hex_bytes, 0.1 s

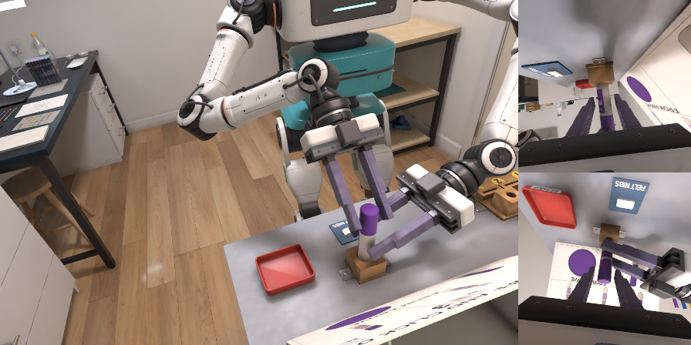R 128 400 385, 20 71 -68, 96 0 29, 47. L 125 458 388, -89 33 -32, 34 0 -94, 47. Base. Camera 540, -9 59 80, 99 14 0

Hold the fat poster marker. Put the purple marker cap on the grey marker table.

800800800800800800F26800800800800800800F1F800800800
